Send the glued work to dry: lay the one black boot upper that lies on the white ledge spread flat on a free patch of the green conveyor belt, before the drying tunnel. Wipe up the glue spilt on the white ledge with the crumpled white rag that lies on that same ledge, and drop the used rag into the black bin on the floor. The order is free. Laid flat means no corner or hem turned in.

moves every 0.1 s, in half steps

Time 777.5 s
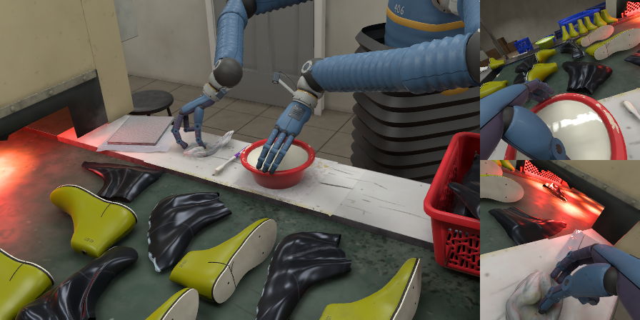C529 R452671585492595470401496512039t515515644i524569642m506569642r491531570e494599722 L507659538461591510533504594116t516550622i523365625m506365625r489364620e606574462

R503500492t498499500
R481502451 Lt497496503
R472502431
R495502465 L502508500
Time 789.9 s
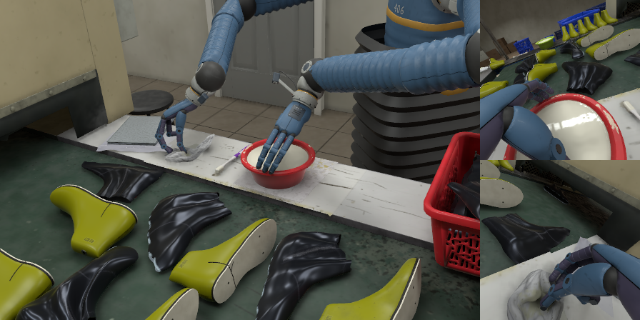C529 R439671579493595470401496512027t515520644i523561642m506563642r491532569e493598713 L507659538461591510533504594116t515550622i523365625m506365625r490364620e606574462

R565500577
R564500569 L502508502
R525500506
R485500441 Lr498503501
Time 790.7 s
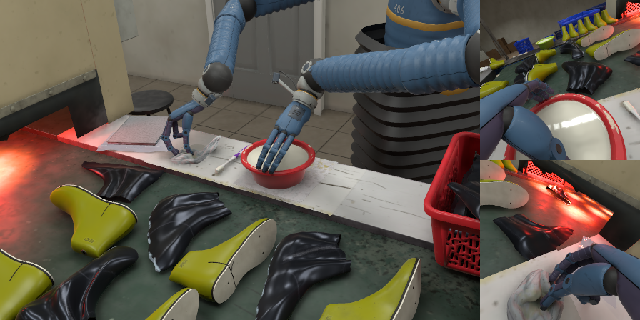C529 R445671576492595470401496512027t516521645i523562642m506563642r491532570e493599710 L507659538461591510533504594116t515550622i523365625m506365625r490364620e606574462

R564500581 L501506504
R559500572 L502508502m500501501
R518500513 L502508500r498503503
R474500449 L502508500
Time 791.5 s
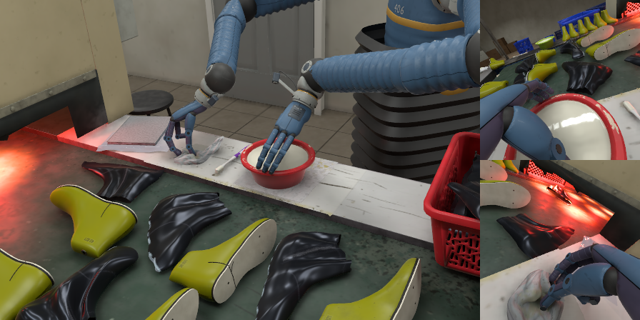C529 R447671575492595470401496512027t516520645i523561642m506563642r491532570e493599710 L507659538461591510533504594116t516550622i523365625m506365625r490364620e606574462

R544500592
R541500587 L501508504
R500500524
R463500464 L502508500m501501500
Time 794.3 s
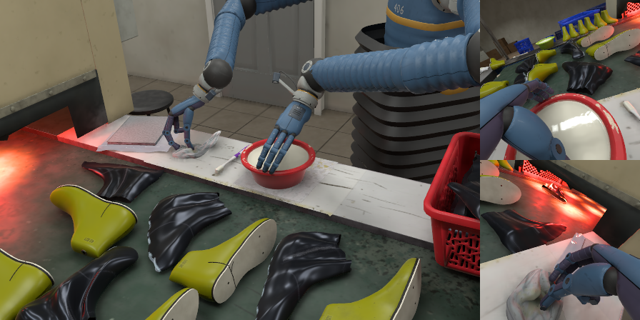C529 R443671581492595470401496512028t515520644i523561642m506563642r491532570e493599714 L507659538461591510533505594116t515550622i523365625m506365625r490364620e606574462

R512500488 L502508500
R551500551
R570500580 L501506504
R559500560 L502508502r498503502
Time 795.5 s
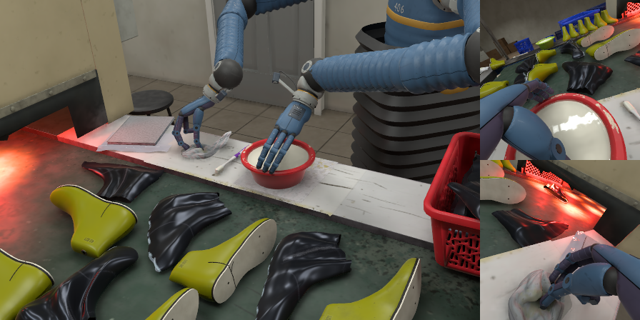C529 R453671584492595470401495512027t516521645i523561642m506563642r491532570e494599719 L507659538461591509533505594116t515550622i523365625m506365625r489364620e605574462

R499500506 L502508500
R458502447
R438502419
R447500441
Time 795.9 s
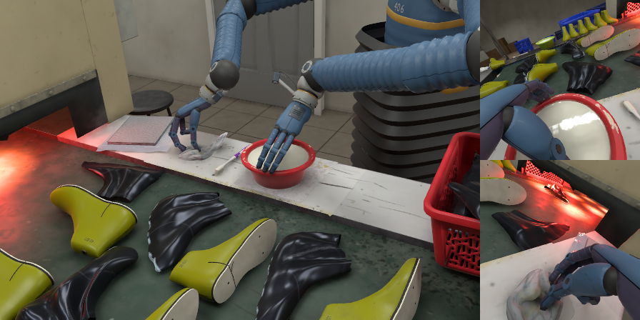C529 R448671578492595470401496512028t515519644i523561642m506563642r491532570e493599712 L507659538461591510533505594116t515550622i523365625m506365625r489365620e606574462

R487500506 L502508500
R526500569
R541500598 L503506505
R530500580
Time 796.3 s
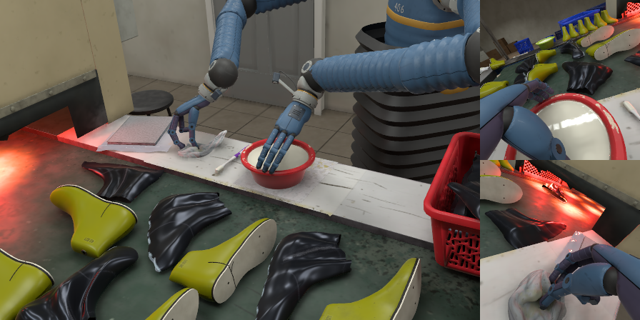C529 R449671587492595470401495512027t516520645i523561642m506563642r491532570e494598721 L507659538461591509533505594116t515550622i523365625m506365625r489364620e606574462

R490500513
R463500452 L502508498t497497503
R482502424
R510500427 Lr499503502
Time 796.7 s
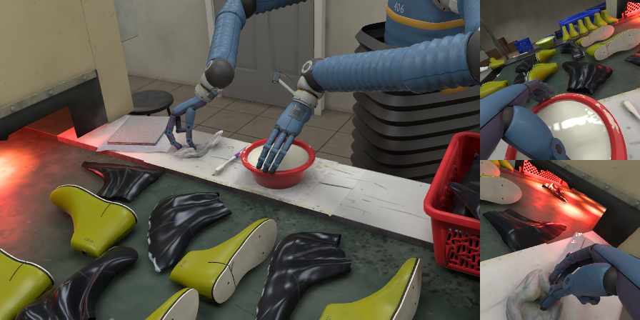C529 R446671582492595470401496512027t515520644i523561642m506563642r491532570e493598716 L507659538461591510533504594116t516550622i523365625m506365625r489365620e606574462

R526500427
R526500427
R526500425 L502508502
R522500435
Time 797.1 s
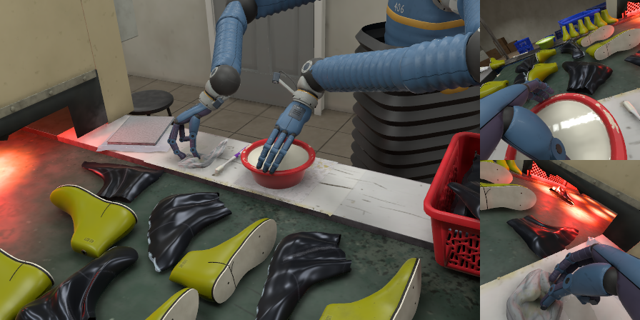C529 R451671567492595470401496512027t515521644i523561642m506563642r491532570e493600701 L507659538461591510533504594116t516550622i523365625m506365625r490365620e606574462

R516500462
hold
Lt496496503
hold
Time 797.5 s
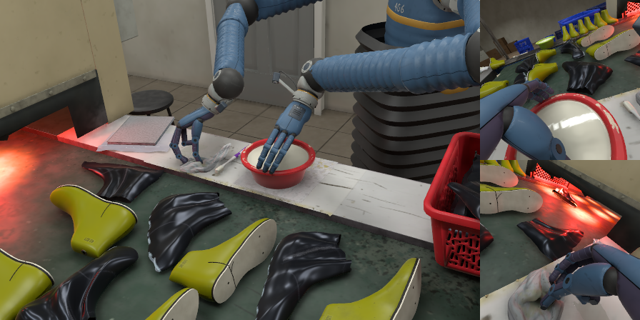C529 R452671562492595470401496512027t515521644i523562642m506563642r491532570e494600697 L508659538461591510533504594116t516550622i523365625m506365625r490365620e606574462

hold
Lr498502502
R502500500
hold
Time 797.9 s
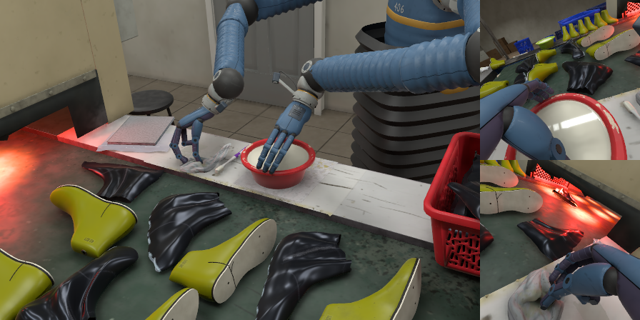C529 R452671562492595470401496512027t515521644i523561642m506563642r491532570e494600697 L508659538461591510533504594116t515550622i523365625m506365625r490364620e606574462

hold
R497500522
R488496551i500501500
R481494570t499500500r500500501
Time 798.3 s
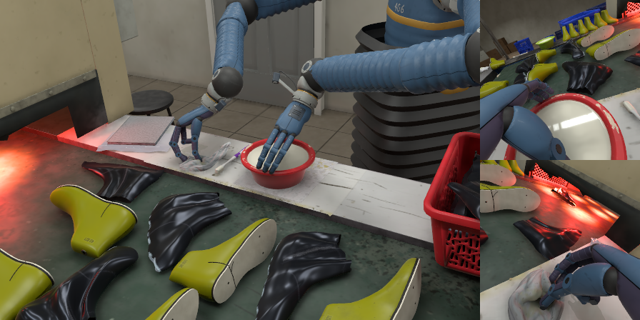C529 R452671565492595470401496512027t516520645i523562642m506563642r491532570e493599701 L507659538461591510533504594116t515550622i523365625m506365625r490364620e605574462

R478492574t499500500
R480490574
R481488572
R502492577
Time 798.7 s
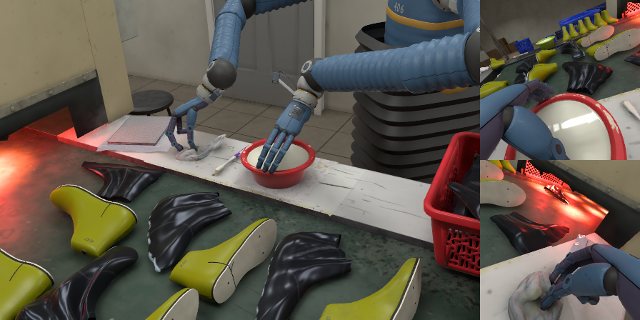C529 R447670582492595470401495512028t515520644i523562642m506563642r491532570e493597716 L507659538461591509533505594116t515550622i523365625m506365625r490364620e606574462

R531494586
R513496545
R468498475
R435498425
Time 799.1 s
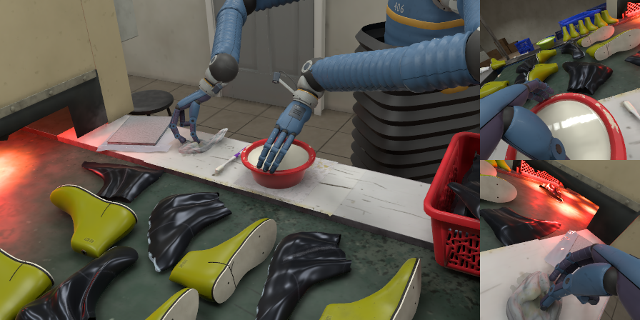C529 R448670591492595469401495512028t515520644i523562642m506563642r491532570e494597722 L508659538461591509533505594116t515550622i523365625m506365625r490364620e606574462

R428498420 L502508498
R462496474
R509494546
R540494593 L501506504
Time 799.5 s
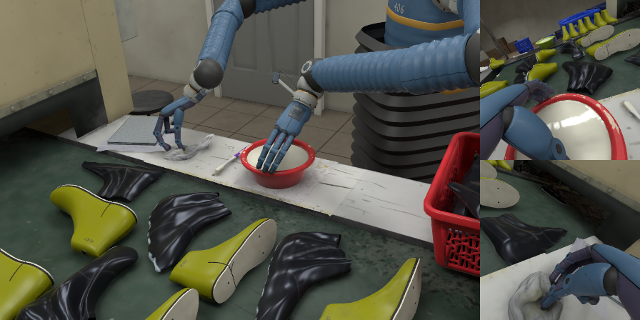C529 R439670584492595470401496512028t515520644i523562642m506563642r491532570e493597717 L507659538461591510533504594116t516550622i523365625m506365625r490365620e606574462

R551496597 L501508504
R524500538 L502508500
R479500464 L502508498
R455498412
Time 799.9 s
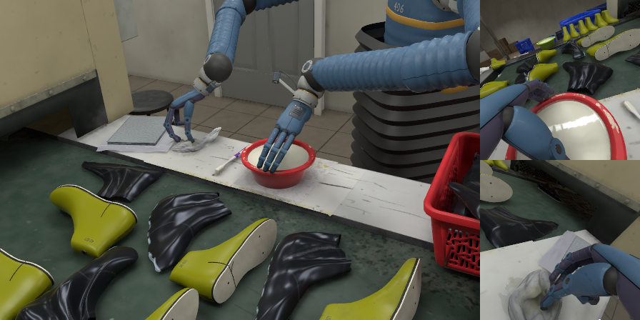C529 R443670591492595469401495512028t515520644i523562642m506563642r491532570e494597724 L508659538460591509533505594116t515550622i523365625m506365625r490364620e606574462

R454496406
R493496456
R540496527
R567496573
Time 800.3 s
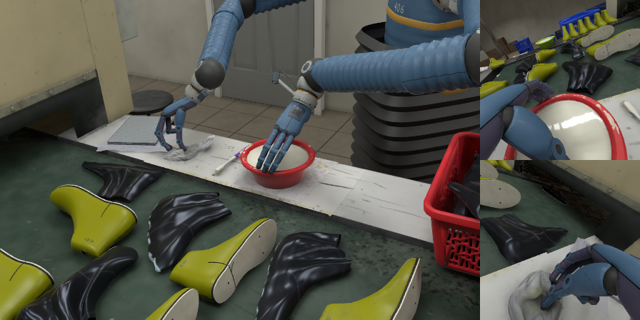C529 R441670582492595470401495512028t515520644i523562642m506563642r491532570e493597716 L507659538461591510533504594116t515550622i523365625m506365625r490364620e605574462

R572496582 L501508504
R538498530 L502508500
R488498462 L500508500r497503501
R455498416
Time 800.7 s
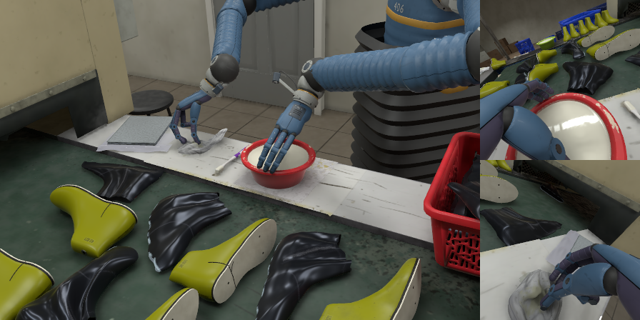C529 R449670590492595469401495512028t515520644i523562642m506563642r491532570e493597721 L508659538461591509533505594116t515549622i523365625m506365625r490364620e606574462

R443498412 L502508498
R470496471 L504506501
R511494546 Lt497496503r498502502
R535494597
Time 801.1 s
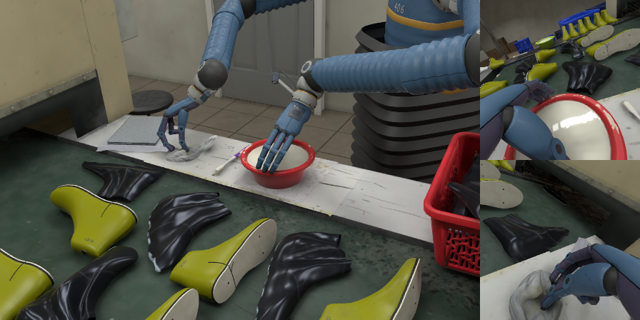C529 R442670582492595470401495512028t515520644i523562642m506563642r491532570e493597715 L507659538461591510533504594116t516550622i523365625m506365625r489365620e605574462

R543496602
R511498546 L502508500
R466500474 L500508500r498503503
R439498424
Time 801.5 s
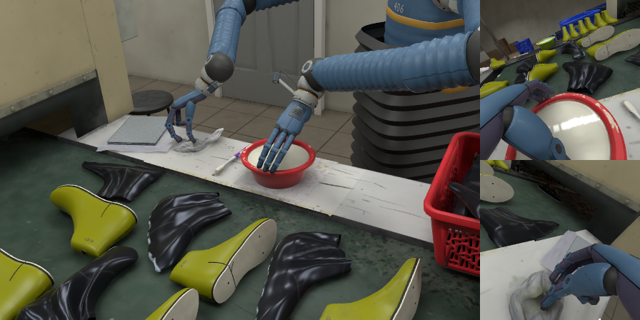C529 R443670591492595469401495512028t515520644i523562642m506563642r491532570e494597723 L508659538461591509533505594116t515549622i523365625m506365625r489364620e606574462

R434498417 L502508498
R473496467 Lr498503502
R525494536 Lr498502502
R558494582 L501506504
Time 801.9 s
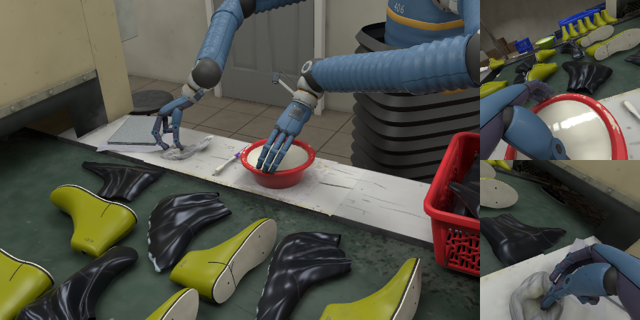C529 R438670584492595470401496512028t515520644i523563642m506563642r491532570e493597717 L507659538461591510533504594116t516550622i523365625m506365625r490365620e606574462

R570496584 Lt496496503
R542500529
R497500455
R487498413 Lt497497503
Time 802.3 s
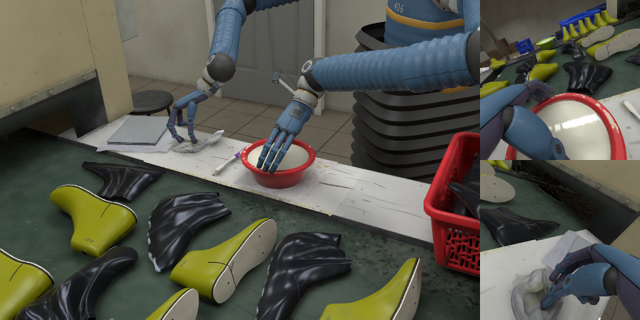C529 R446670589492595469401495512028t515520644i523563642m506563642r491532570e494597723 L508659538461591509533505594116t515549622i523365625m506365625r490364621e606574462

R507498416 L502508498
R524496427
R529494430 Lr498503501
R528496427 L502508502
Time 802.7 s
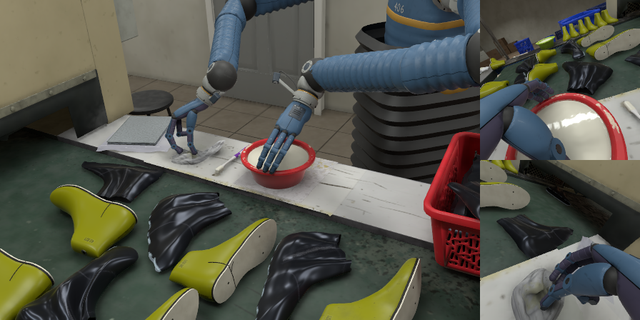C529 R449670573492595470401496512028t515520644i523562642m506563642r491532570e493598707 L508659538461591509533505594116t515550622i523365625m506365625r490364620e606574462

R528498427 L500508502
R520496449
R509496479
hold
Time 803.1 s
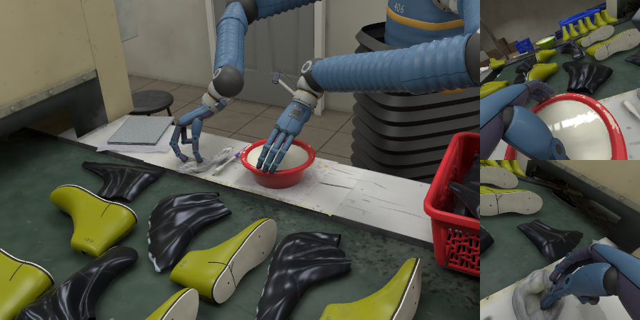C529 R453670561492595470401495512028t515520644i523562642m506563642r491532570e494599697 L507659538461591509533505594116t515550622i523365625m506365625r490365620e606574462

hold
Lr498502503
hold
hold
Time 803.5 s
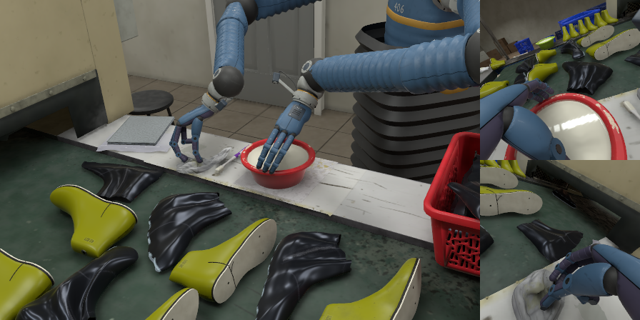C529 R452670562492595470401495512028t515520644i523562642m506563642r491532570e493599697 L507659538461591509533505594116t515550622i523365625m506365625r490364620e606574462

R502496502
hold
hold
L502508500
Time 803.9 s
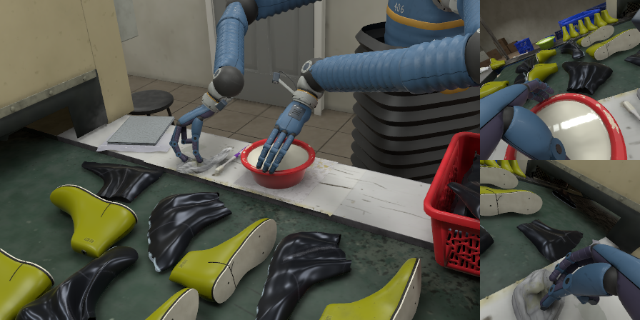C529 R453670562492595470401495512028t515520644i523563642m506563642r491532570e493599697 L507659538461591509533505594116t515550622i523365625m506365625r490364621e606574462

hold
hold
Lt496497502
Lr498503501
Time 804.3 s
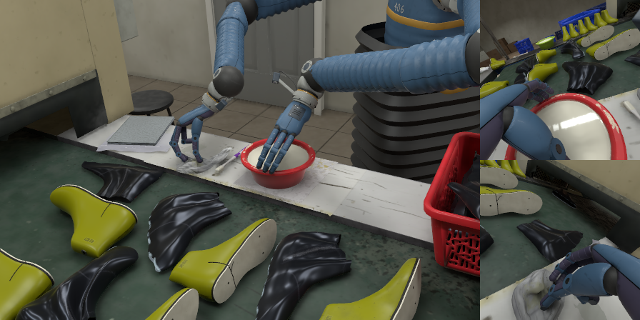C529 R453670562492595470401495512028t515520644i523563642m506563642r491532570e493599697 L508659538461591509533505594116t515550622i523365625m506365625r490364621e606574462

hold
hold
hold
hold
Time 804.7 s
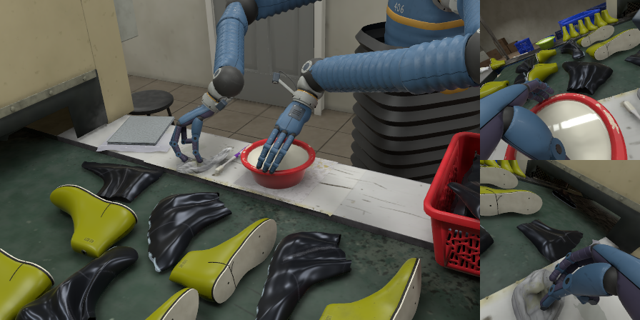C529 R453670562492595470401495512028t515520644i523562642m506563642r491532570e493599697 L507659538461591509533505594116t515550622i523365625m506365625r490364620e606574462

hold
hold
hold
Lr497502502
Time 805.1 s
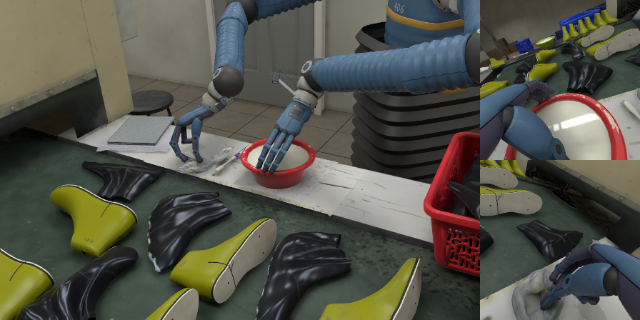C529 R453670562492595470401495512028t515520644i523563642m506563642r491532570e493599697 L507659538461591509533505594116t515550622i523365625m506365625r490364620e606574462

hold
hold
Lr498503503
Lt497496503
